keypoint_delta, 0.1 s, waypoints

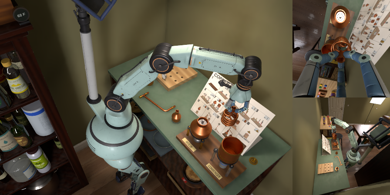R 404 906 726, -1 100 1, 90 0 43, 15, tips 0 -17 146, 13 7 146, -13 8 146. Base. Camera 2157, 0 75 66, 100 0 0

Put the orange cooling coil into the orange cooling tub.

R511499425514499504489499491t500517491i478488485m521486486 B500500500
